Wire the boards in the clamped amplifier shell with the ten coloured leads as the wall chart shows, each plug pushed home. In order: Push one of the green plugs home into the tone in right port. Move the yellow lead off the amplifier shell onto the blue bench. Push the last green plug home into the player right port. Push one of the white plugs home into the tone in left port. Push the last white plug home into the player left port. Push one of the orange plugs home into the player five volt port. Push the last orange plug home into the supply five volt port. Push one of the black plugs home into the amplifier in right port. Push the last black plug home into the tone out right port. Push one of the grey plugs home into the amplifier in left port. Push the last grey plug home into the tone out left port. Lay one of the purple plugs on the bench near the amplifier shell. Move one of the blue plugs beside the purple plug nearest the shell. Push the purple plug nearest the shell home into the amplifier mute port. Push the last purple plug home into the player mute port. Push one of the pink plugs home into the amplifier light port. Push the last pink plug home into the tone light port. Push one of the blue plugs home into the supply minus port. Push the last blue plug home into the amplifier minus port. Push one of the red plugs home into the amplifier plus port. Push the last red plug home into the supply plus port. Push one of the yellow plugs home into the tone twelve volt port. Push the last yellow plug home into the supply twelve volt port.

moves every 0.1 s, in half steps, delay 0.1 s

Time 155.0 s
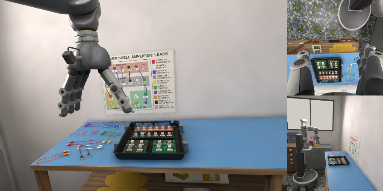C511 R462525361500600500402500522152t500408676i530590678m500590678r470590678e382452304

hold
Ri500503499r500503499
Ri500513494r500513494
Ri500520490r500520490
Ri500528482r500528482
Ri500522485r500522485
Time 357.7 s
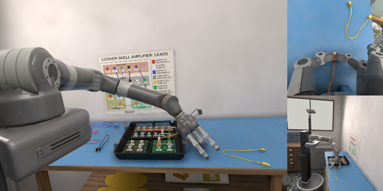C511 R567603437560579486495486401005t500484658i530604673m500512660r470599674e434511439

Rt500511494i500498501m500484490
Rm500483489
R500500500500500500500t500511493i500498501
Ri500498501
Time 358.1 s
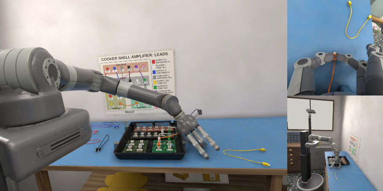C511 R567603437560579485495485401004t500484658i530602674m500512660r470599674e434512439

hold
hold
hold
R500500500500500500500
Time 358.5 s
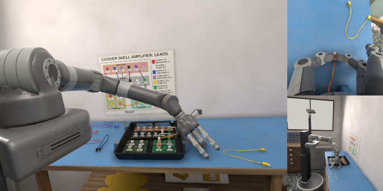C511 R567603437559579484495484401004t500484658i530600674m500512660r470597675e434512439

hold
hold
hold
hold
Rt500506497i500499500m500490495
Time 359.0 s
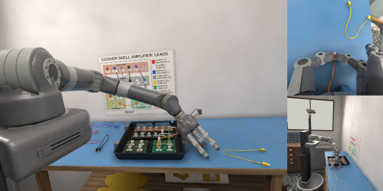C511 R567603437559579484495484402004t500484658i530600674m500512660r470597676e434512439

Rt500501500i500499500m500499500r500499500
Rt500499500i500501500m500501500r500499500
Rt500497500i500501500m500503500r500500501
Rt500495500m500505500r500500501
Rt500496500m500504500
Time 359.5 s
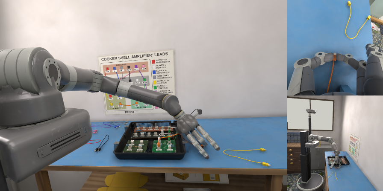C511 R567603437559579484495484401007t500483659i530601674m500513660r470598675e434512439

Rr500501499
hold
hold
Rr500498500
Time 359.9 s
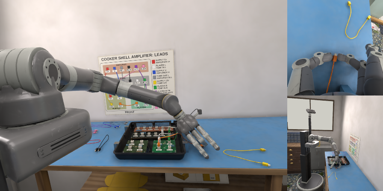C511 R567603437559579484495484401013t500480658i530600675m500516660r470598675e434512439

R500500500503500499500
R500498500506498500500
R499490502506498500500r500498501
R500478500504500499500r500497502
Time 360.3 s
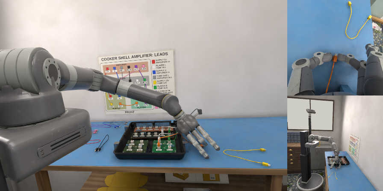C511 R567602437560579486495486401013t500479658i530600675m500516660r470598674e434511439

R500472500t500501500i500506497m500501500r500505498
R500474500i500513492r500517491
R501484498i500513492r500519488
Ri500515488r500516489
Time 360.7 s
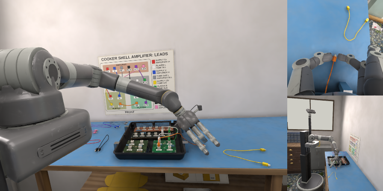C511 R567597437560579487495488401014t500480658i530609670m500517660r470606671e433506440

Ri500512490r500513490
Ri500510491r500510492
Ri500506495
Rr500503497
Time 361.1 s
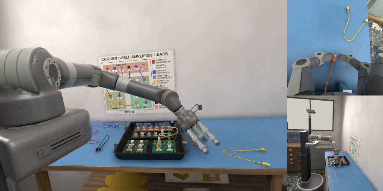C511 R567597437560579487495488401013t500480658i530622659m500517660r470622659e433506440

R497500501500498500500
R488498498501492498500i500501499r500501499
R479498495502488494500
R473500493501486492500
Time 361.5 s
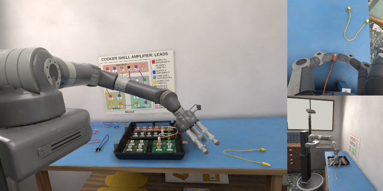C511 R565596437561578490499488401013t500480658i530624657m500517660r470624657e432505440

R471502492500484494500
R475504493502484494500
R481504493502488494500
R491502495
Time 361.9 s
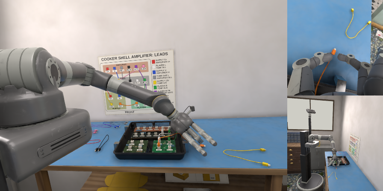C511 R560597436565576497509489401013t500480658i530625657m500517660r470624657e425503440

R498504499500498500500
hold
hold
hold
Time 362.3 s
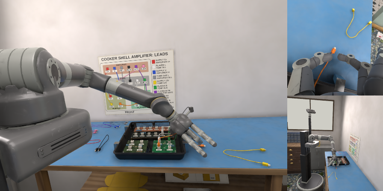C511 R559597435566575499512489401013t500480658i530625657m500517660r470624657e423505440

R497498501499506502500
R499496504500512506500
R502492507500518511500
R502490507502524513500
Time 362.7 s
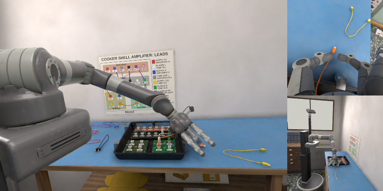C511 R558597436564577495506489401013t500480658i530625656m500517660r470624657e424502440

R502490507504528514500
R500492506504530514500
R501496504502526511500
R501500503502518507500
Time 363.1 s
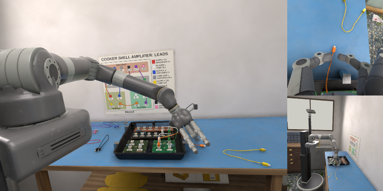C511 R558595437554583485486491401013t500480658i530625656m500517660r470624657e431497440

hold
R500502500501502503500
hold
R502502501500500500500
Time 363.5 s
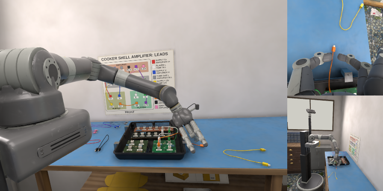C511 R558595437550585483480492402013t500480658i530625656m500517660r470624657e433498440

hold
hold
R503504499499496497500
R507510498498492495500
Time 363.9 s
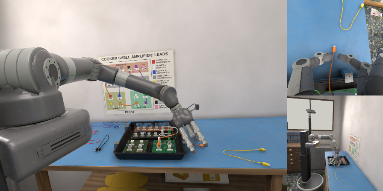C511 R559596437551584483481492402013t500480658i530625656m500517660r470624657e433498440

R511518498496488492500
R516524497497484490500
R518526496497484490500
R517524495496486492500
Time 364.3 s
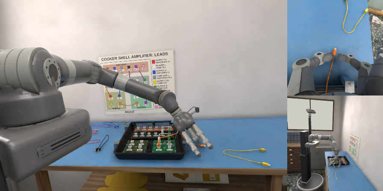C511 R562600437557581486490490401013t500480658i530625656m500517660r470624657e433502440

R511520498498490495500
R506514500
R503510499501500498500
R502506501
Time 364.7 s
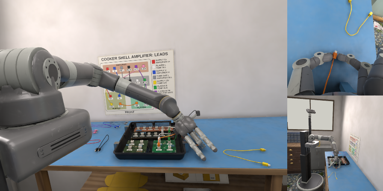C511 R564604436560579488495488401013t500480658i530625656m500517660r470624657e434505440

hold
hold
hold
hold
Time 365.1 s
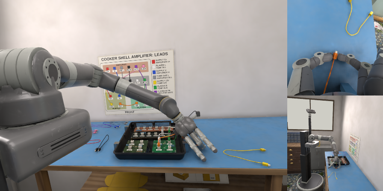C511 R564605436561579488495488401013t500480658i530625656m500517660r470624657e434506440

hold
hold
hold
hold
